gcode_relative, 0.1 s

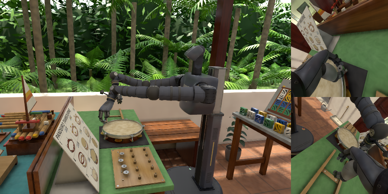R 597 -226 128, 0 0 -100, -20 98 0, 38, tips 15 20 124, 24 73 125, 6 73 125, -10 40 66, -22 39 59. L 706 30 71, 0 0 -100, -59 -80 0, 16, tips 15 -32 124, 24 -61 125, 6 -64 125, -10 -43 56, -22 -42 51. Base. Camera 652 1300 581, -17 -95 -26, -99 17 4

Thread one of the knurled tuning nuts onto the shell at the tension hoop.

T1 G91 G1 X0.0 Y0.0 Z0.0 A0.0 B0.0 C0.0 S38.2
T2 G91 G1 X0.0 Y0.0 Z0.0 A0.0 B0.0 C0.0 S1.1
